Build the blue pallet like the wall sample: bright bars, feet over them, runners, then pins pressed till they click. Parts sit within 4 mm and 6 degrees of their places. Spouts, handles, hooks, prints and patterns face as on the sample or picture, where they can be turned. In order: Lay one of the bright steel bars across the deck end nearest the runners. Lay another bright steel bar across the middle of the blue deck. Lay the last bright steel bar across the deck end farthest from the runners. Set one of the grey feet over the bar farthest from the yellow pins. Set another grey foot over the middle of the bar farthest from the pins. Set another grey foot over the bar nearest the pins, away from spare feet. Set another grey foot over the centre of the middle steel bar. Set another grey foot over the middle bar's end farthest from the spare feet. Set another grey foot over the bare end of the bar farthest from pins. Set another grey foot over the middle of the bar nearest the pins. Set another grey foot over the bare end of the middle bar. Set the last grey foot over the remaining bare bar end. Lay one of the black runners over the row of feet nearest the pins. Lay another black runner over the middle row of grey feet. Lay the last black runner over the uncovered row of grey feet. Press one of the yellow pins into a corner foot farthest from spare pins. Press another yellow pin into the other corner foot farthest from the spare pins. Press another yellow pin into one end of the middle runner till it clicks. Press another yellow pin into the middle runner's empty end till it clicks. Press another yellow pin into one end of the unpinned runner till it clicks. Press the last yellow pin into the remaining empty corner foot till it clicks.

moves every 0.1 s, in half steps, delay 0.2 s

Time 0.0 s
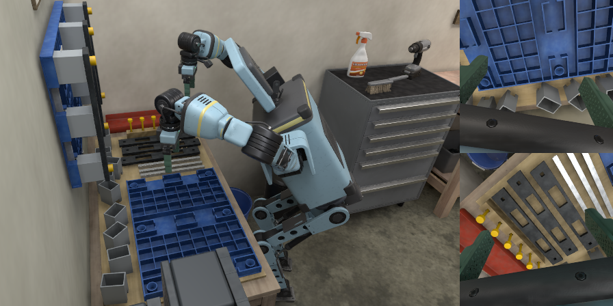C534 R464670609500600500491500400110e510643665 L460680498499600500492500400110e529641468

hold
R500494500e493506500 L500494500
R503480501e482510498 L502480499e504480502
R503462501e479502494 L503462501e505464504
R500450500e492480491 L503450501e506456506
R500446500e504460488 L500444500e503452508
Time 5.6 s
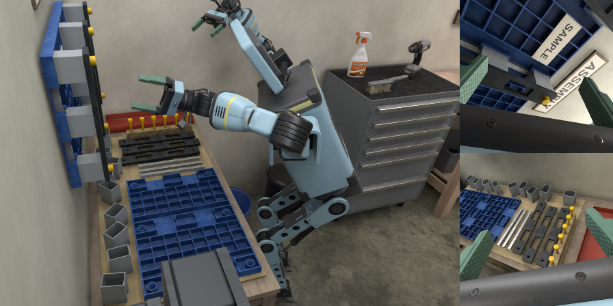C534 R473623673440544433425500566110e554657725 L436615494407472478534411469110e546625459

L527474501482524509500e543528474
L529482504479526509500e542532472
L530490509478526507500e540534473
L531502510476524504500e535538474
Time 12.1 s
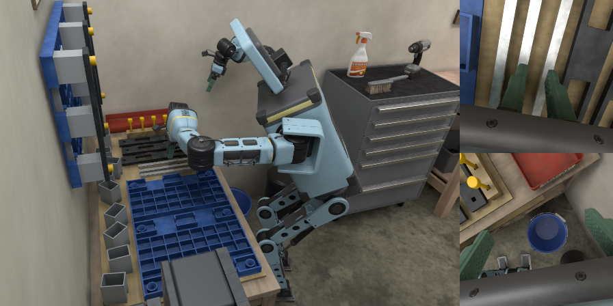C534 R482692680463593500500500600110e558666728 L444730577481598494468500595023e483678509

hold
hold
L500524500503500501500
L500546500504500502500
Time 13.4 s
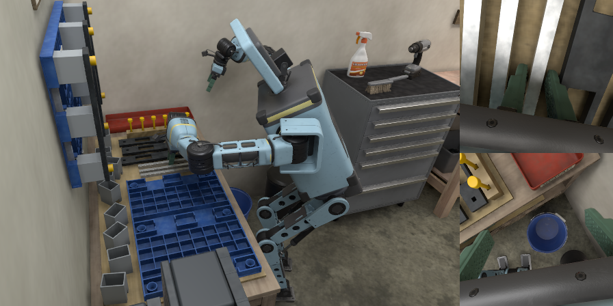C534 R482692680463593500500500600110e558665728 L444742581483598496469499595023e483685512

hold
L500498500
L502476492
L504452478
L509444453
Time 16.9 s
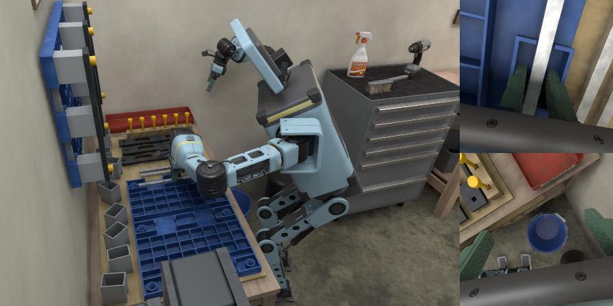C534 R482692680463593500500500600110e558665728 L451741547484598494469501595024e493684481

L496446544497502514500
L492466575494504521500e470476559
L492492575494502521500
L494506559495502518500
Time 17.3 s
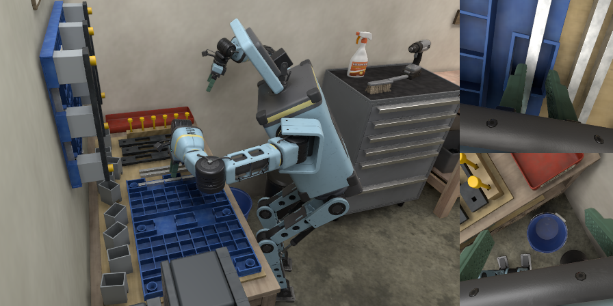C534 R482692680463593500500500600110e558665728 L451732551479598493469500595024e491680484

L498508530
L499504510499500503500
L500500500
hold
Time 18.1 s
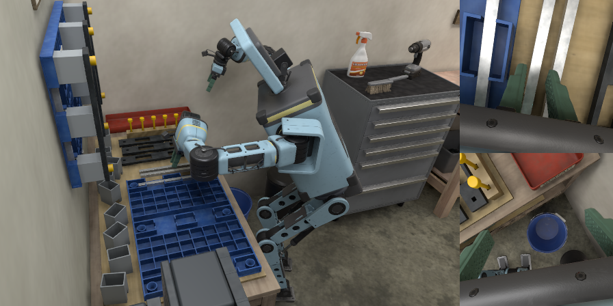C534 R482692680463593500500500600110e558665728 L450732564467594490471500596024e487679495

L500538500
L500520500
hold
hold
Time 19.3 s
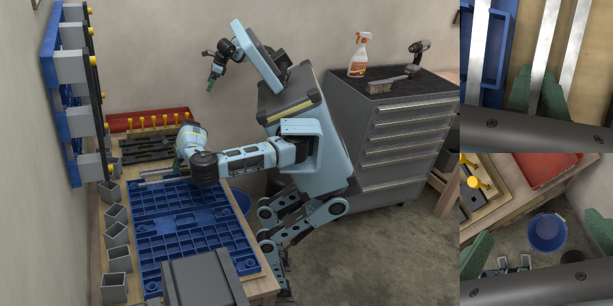C534 R482692680463593500500500600110e558666728 L450740563468594490471500596014e487684495

L523438415
L525460401
L526478396500498500500
L529490392
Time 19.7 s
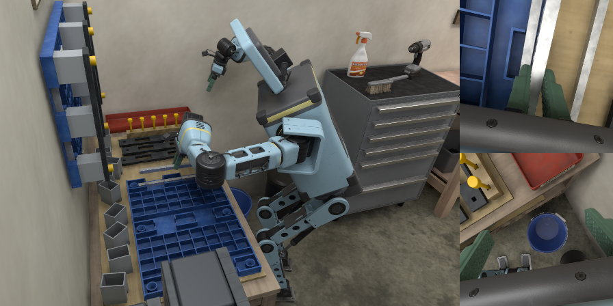C534 R482692680463593500500500600110e558665728 L454725549468594491471499596014e492676482

L529500392e575496418
L528508395497498499500e580500422
L528512395e588504427
L529516396e594506435
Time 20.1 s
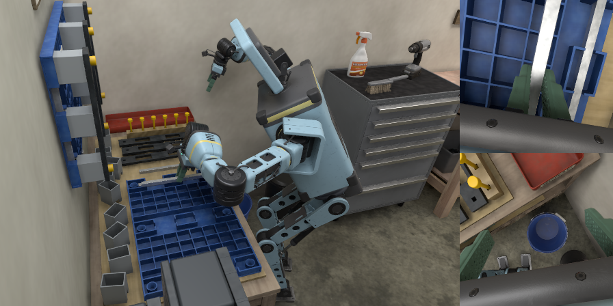C534 R482692680463593500500500600110e558666728 L460724525468594491470499595014e507675462

L528518397
L526524398
L525526411
L520524429
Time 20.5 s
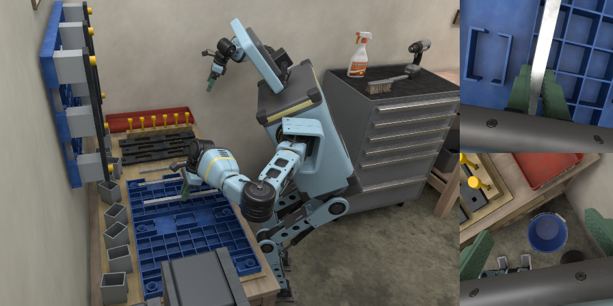C534 R482692680463593500500500600110e558665728 L467728502468594490469500595014e528677447

L514518452
L506508479
hold
hold
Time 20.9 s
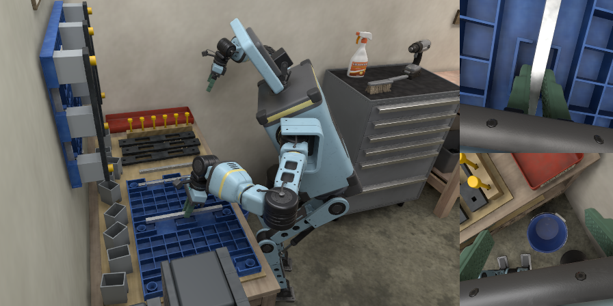C534 R482692680463593500500500600110e558665728 L470732489468594490469500595014e544677441

hold
L500510500499498503500
L500522500
L500526500
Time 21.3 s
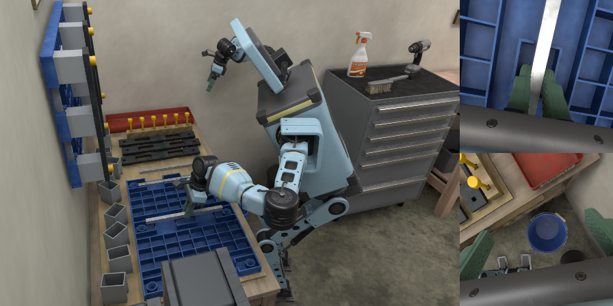C534 R482692680463593500500500600110e558665728 L470733488468594489469500595014e544677441

L498524501
L500524500
L500522500
L500512500
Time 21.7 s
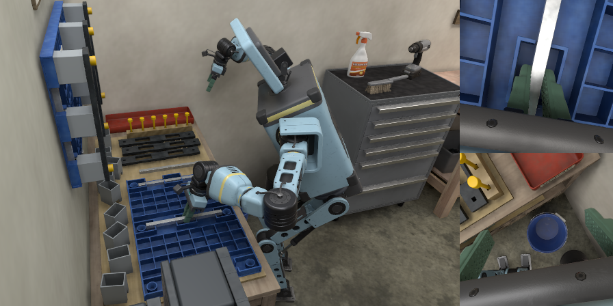C534 R482692680463593500500500600110e558665728 L470739488467594489468500595014e544678441

hold
hold
L500502500500500500510
hold
hold
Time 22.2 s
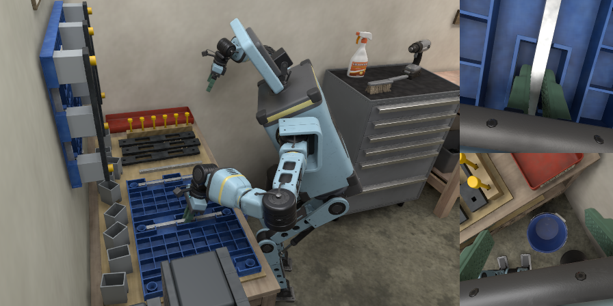C534 R482692680463593500500500600110e558665728 L470741488467594489468500595014e543679441

hold
L500484500
L498450501
L492436524
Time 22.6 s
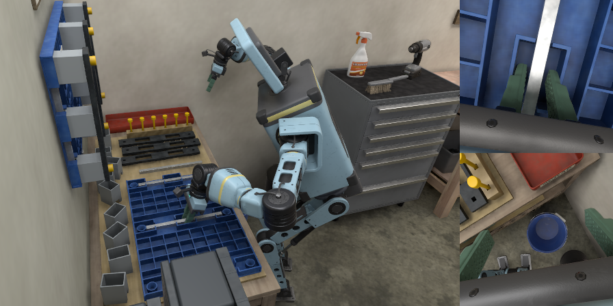C534 R482692680463593500500500600110e558665728 L470741489467594489468500595024e543679441

L482452563501500497500
L475474592501500494500e407494533
L471486601503500493500e399492546
L473492600501500494500e401496554
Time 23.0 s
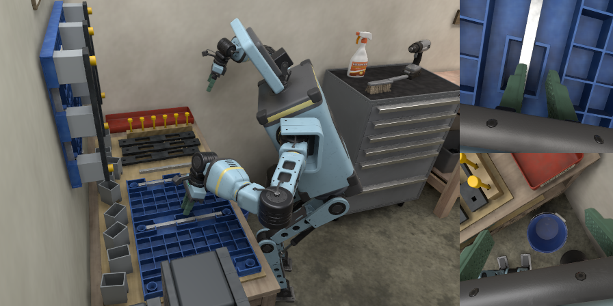C534 R482692680463593500500500600110e558665728 L468731495468594490468500595024e537678443

L473498600501500494500e406498561
L471500601503500493500
L471500601503500493500
L473502600503500493500
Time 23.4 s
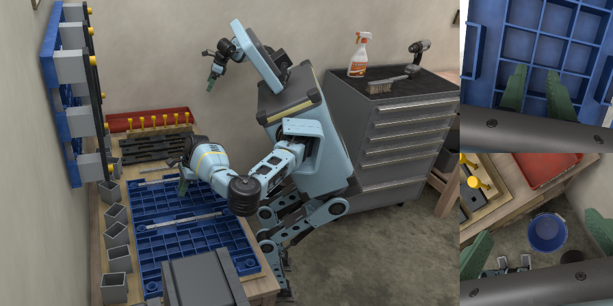C534 R482692680463593500500500600110e558665728 L463729514472596490468500595024e515677455

L471504601504500495500
L471506601502502496500e439498584
L473506600501502494500
L472506598501500494500
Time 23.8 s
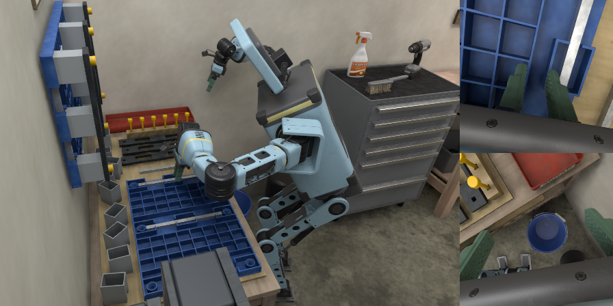C534 R482692680463593500500500600110e558665728 L456729539477597493468500595024e498678472

L472508595504500495500
L476510586504500495500
L482512570
L488512547502500499500
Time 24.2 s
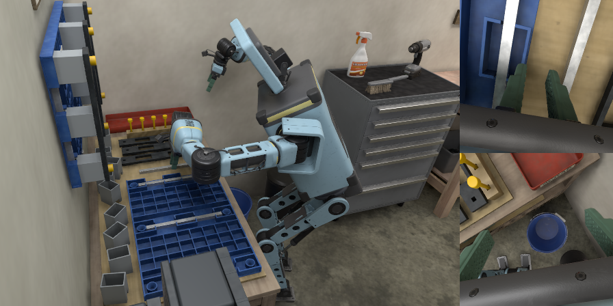C534 R482692680463593500500500600110e558665728 L449730561482598494469500595024e487678492

hold
L499500503
hold
L500500500
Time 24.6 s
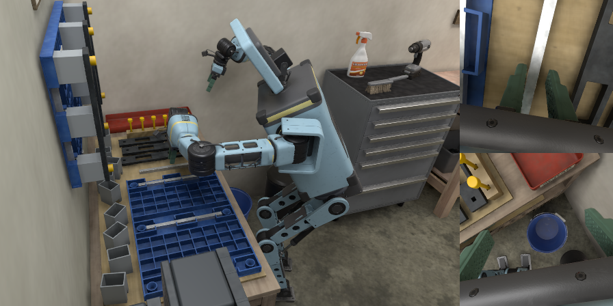C534 R482692680463593500500500600110e558665728 L447733571484599495468500595024e484680503

L500514500
L500536500
L500546500
L500540500
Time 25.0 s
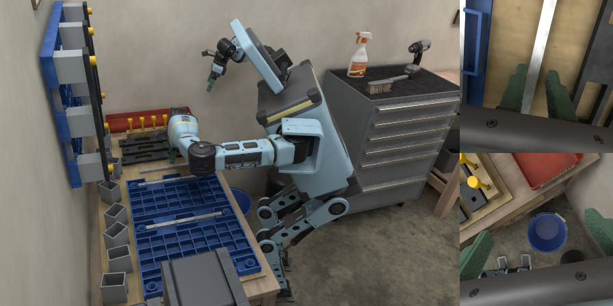C534 R482692680463593500500500600110e558665728 L447733571483598495469500595024e484680503

L500528500
hold
hold
hold
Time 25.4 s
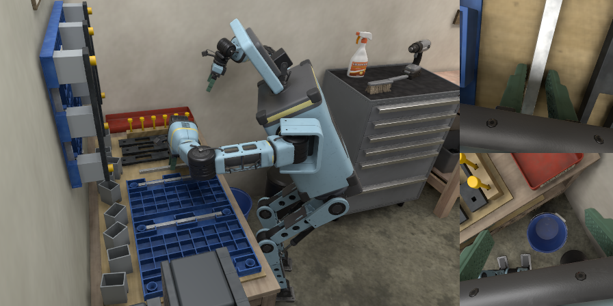C534 R482692680463593500500500600110e558665728 L447742571483598495469500595024e485685503

L500500500500500500476
hold
hold
hold
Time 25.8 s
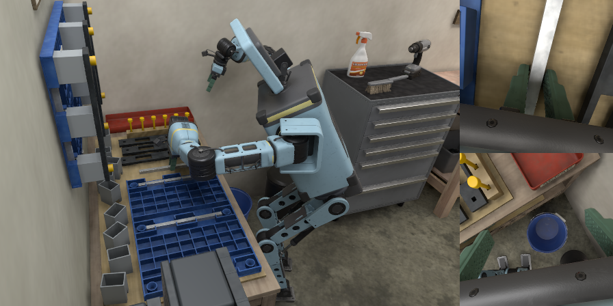C534 R482692680463593500500500600110e558665728 L447742571483598495469500595015e485685503

L503484491e501484490
L508458473
L514442450
L522444425
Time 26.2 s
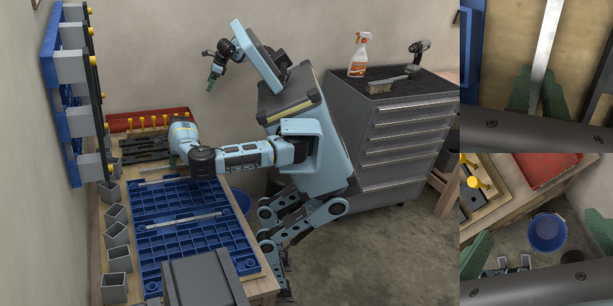C534 R482692680463593500500500600110e558666728 L447740570483598495469500595014e485684502

L527458410
L529470403
L530480401
L529484399
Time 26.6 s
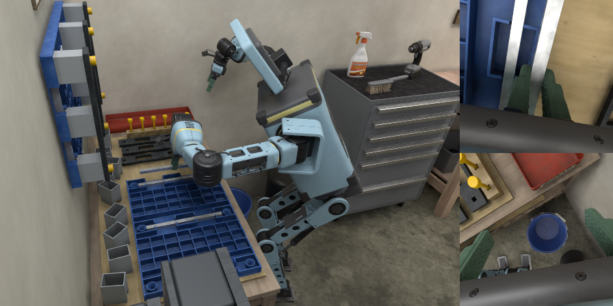C534 R482692680463593500500500600110e558666728 L452730553483598495469499595014e490678487

L529488399e561490418
L530492401e569490420
L531494400e574496427
L530496401e579498431
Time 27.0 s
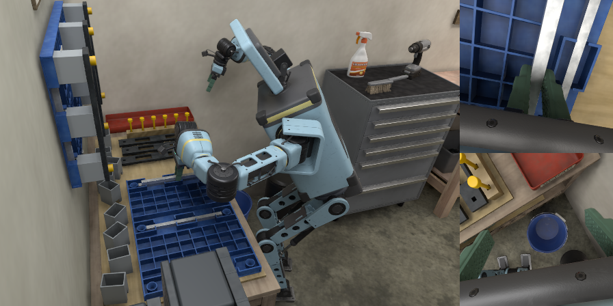C534 R482692680463593500500500600110e558666728 L459727531483598495469499595014e502677468

L531500400e583500437
L529498399
L529500399
L530502401
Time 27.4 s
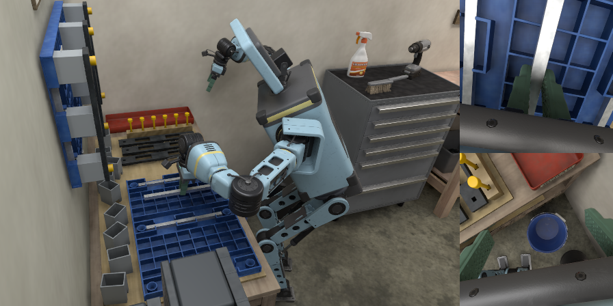C534 R482692680463593500500500600110e558665728 L466726509483599495469499595014e519676452

L530502401
L530502401
L530504398
L530504401498500501500
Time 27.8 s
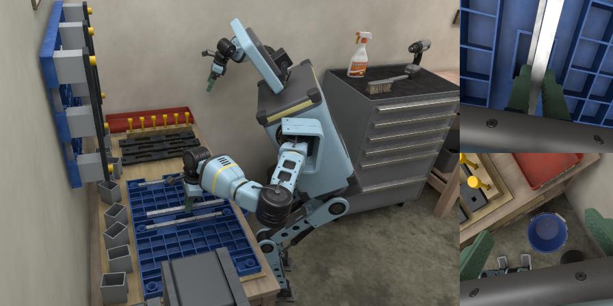C534 R482692680463593500500500600110e558665728 L472727487484599495469499595014e539676443

L530506398
L530506401e569502492
L530508401e560506496
L528508402e555504499
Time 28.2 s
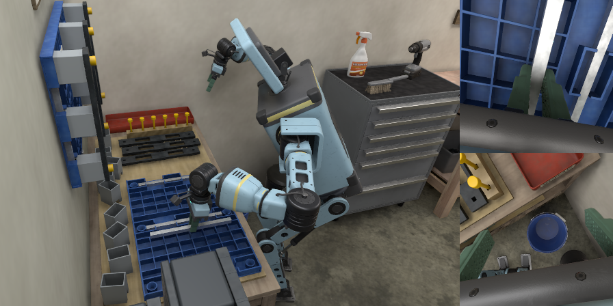C534 R482692680463593500500500600110e558665728 L479728465483598495469500595014e558675439

L528510402
L529512406
L525512416
L522512428
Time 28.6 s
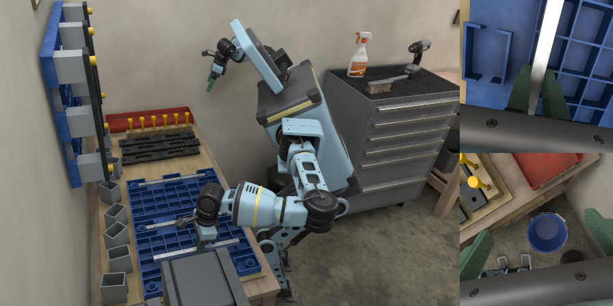C534 R482692680463593500500500600110e558666728 L485730446483598495469499595014e570676438

L514510452
L507504481
hold
hold
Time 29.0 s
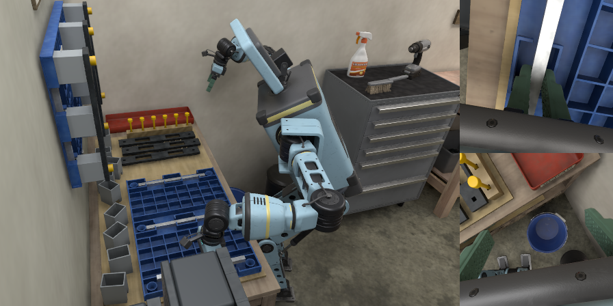C534 R482692680463593500500500600110e558666728 L489733430483598495469499595014e575675439

hold
L500500500
L500504500
L500512500e504510499
L500520500e503508501
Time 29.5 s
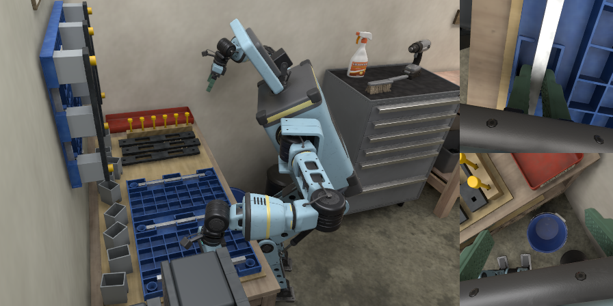C534 R482692680463593500500500600110e558666728 L490733430483598495469500595014e576675439

L500524500
L501526502
L501522502
L500520500
